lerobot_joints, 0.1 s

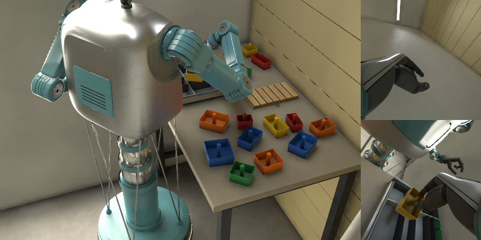R joints 40 22 -37 102 85 -96 -73, 372 -56 158, 4 21 -98, -59 79 15, 2, tips 15 34 124, 16 57 126, 6 45 63. L joints -48 -2 12 139 -6 35 17, 305 269 291, 99 -1 -10, -10 0 -99, 11, tips 15 -29 124, 15 -65 125, 6 -44 74. Torso joints 357. Base. Camera -900 -946 1107, 62 48 -62, 59 -81 -3
{"right_j1.pos": 40.3, "right_j2.pos": 22.0, "right_j3.pos": -36.8, "right_j4.pos": 102.0, "right_j5.pos": 85.0, "right_j6.pos": -96.0, "right_j7.pos": -72.9, "right_grip.pos": 2, "right_thumb_x.pos": 15.4, "right_thumb_y.pos": 34.1, "right_thumb_z.pos": 124.2, "right_index_x.pos": 15.9, "right_index_y.pos": 57.2, "right_index_z.pos": 125.6, "right_middle_x.pos": 6.3, "right_middle_y.pos": 44.9, "right_middle_z.pos": 62.9, "left_j1.pos": -47.7, "left_j2.pos": -2.1, "left_j3.pos": 12.1, "left_j4.pos": 139.2, "left_j5.pos": -6.1, "left_j6.pos": 35.4, "left_j7.pos": 17.3, "left_grip.pos": 11, "left_thumb_x.pos": 14.8, "left_thumb_y.pos": -28.7, "left_thumb_z.pos": 124.4, "left_index_x.pos": 15.1, "left_index_y.pos": -65.3, "left_index_z.pos": 125.4, "left_middle_x.pos": 5.9, "left_middle_y.pos": -43.6, "left_middle_z.pos": 73.8, "t1.pos": 356.6, "forward.pos": 0.0, "left.pos": 0.0, "turn_left.pos": 0.0}

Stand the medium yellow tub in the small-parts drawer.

{"right_j1.pos": 45.8, "right_j2.pos": 13.4, "right_j3.pos": -43.7, "right_j4.pos": 91.7, "right_j5.pos": 85.5, "right_j6.pos": -97.9, "right_j7.pos": -81.0, "right_grip.pos": 0, "right_thumb_x.pos": 16.1, "right_thumb_y.pos": 43.5, "right_thumb_z.pos": 121.5, "right_index_x.pos": 17.8, "right_index_y.pos": 47.4, "right_index_z.pos": 121.9, "right_middle_x.pos": 6.2, "right_middle_y.pos": 44.9, "right_middle_z.pos": 62.7, "left_j1.pos": -47.7, "left_j2.pos": -2.0, "left_j3.pos": 12.1, "left_j4.pos": 139.2, "left_j5.pos": -6.1, "left_j6.pos": 35.5, "left_j7.pos": 17.3, "left_grip.pos": 11, "left_thumb_x.pos": 15.1, "left_thumb_y.pos": -29.3, "left_thumb_z.pos": 124.4, "left_index_x.pos": 14.9, "left_index_y.pos": -64.9, "left_index_z.pos": 125.4, "left_middle_x.pos": 5.8, "left_middle_y.pos": -43.7, "left_middle_z.pos": 74.0, "t1.pos": 356.5, "forward.pos": -0.1, "left.pos": -0.1, "turn_left.pos": 0.0}
